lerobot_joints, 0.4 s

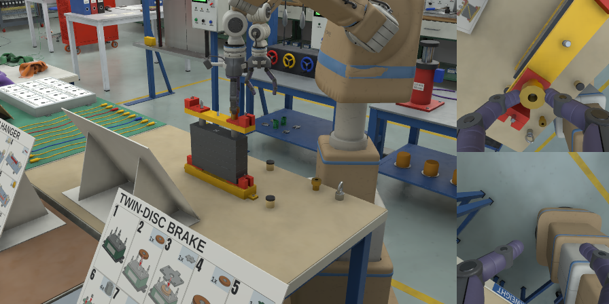R joints 106 55 -125 123 -67 -4 -25, 302 -348 946, 0 0 -100, -100 0 0, 64, tips 0 -19 146, 0 62 147. L joints 127 21 -127 110 -58 24 -100, 376 210 1066, 0 1 -100, -6 -100 -1, 22, tips 0 19 146, 0 -19 146. Torso joints 585. Base. Camera 324 1530 1510, 5 -91 -40, -100 -5 -1
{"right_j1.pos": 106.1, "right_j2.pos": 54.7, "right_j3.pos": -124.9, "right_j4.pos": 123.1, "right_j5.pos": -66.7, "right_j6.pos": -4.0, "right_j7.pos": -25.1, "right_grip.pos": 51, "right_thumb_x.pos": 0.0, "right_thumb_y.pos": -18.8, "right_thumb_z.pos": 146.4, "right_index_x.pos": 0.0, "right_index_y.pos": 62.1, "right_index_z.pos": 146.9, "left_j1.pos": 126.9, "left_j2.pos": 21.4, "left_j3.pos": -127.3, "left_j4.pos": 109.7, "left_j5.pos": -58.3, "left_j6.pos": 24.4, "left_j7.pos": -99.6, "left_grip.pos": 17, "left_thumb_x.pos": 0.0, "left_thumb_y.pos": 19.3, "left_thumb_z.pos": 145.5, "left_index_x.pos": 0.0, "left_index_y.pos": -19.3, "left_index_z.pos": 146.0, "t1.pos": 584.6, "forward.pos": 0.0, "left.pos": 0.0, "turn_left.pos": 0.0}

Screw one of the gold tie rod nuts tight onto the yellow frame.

{"right_j1.pos": 106.2, "right_j2.pos": 54.7, "right_j3.pos": -124.9, "right_j4.pos": 123.1, "right_j5.pos": -66.8, "right_j6.pos": -3.9, "right_j7.pos": -25.1, "right_grip.pos": 51, "right_thumb_x.pos": 0.0, "right_thumb_y.pos": -19.0, "right_thumb_z.pos": 145.6, "right_index_x.pos": 0.0, "right_index_y.pos": 62.0, "right_index_z.pos": 146.9, "left_j1.pos": 126.2, "left_j2.pos": 21.9, "left_j3.pos": -126.1, "left_j4.pos": 109.5, "left_j5.pos": -59.5, "left_j6.pos": 24.1, "left_j7.pos": -124.3, "left_grip.pos": 6, "left_thumb_x.pos": 0.0, "left_thumb_y.pos": -4.9, "left_thumb_z.pos": 134.4, "left_index_x.pos": 0.0, "left_index_y.pos": 15.8, "left_index_z.pos": 127.3, "t1.pos": 584.4, "forward.pos": -0.1, "left.pos": 0.1, "turn_left.pos": 0.0}
